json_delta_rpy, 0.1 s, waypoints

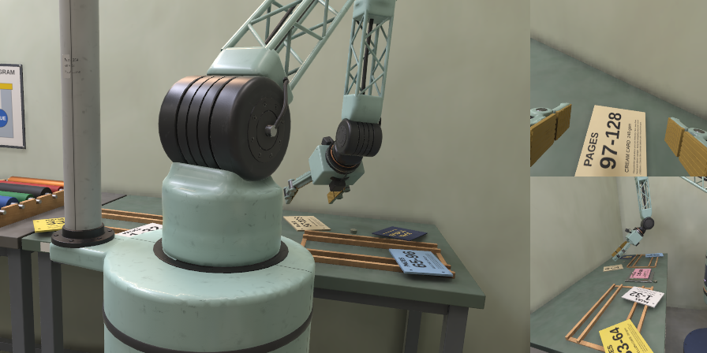R 725 37 91, 65 47 -60, 58 -82 -1, 127. Base. Camera -526 -260 369, 93 33 -17, 34 -94 5

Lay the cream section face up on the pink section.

{"arm": {"position": {"x": 1.3, "y": -0.7, "z": -2.7}, "rotation": {"roll": -0.4, "pitch": -0.3, "yaw": -1.0}}, "base": {"forward": 0.0, "left": 0.1, "turn_left": 0.0}}
